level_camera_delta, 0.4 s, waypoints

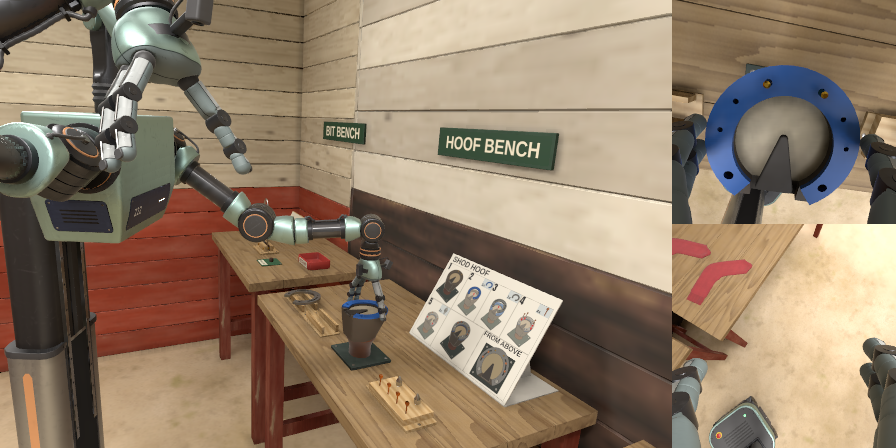R -143 40 441, 34 88 -33, -52 -11 -84, 126, tips 0 -75 146, 12 74 147, -12 74 147. L 114 521 1223, 1 100 0, 53 -1 -85, 126, tips 0 75 146, 12 -73 147, -12 -73 146. Base. Camera 675, 1 22 97, 100 -4 0

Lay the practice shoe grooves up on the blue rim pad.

R500500501500500500500i500500500m500500500 L485463524500501500500t500500500i500499500m500499500 B500500500
